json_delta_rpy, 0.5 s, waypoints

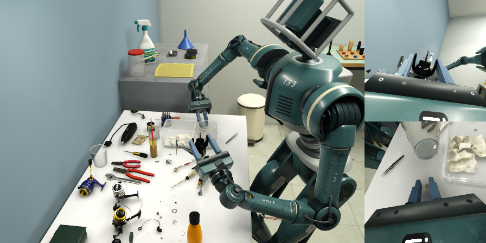R 269 -410 786, 2 77 -64, 100 -3 -1, 20. L 427 71 1010, 22 -87 45, -97 -21 7, 56. Base. Camera 691 967 1609, -19 -85 -49, -97 23 -2

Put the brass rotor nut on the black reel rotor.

{"right": {"position": {"x": 0.4, "y": 3.0, "z": -15.8}, "rotation": {"roll": 0.0, "pitch": 0.0, "yaw": 0.2}}, "left": {"position": {"x": -0.2, "y": -0.1, "z": 0.4}, "rotation": {"roll": 0.0, "pitch": -0.1, "yaw": 0.0}, "grip": 0.42}}
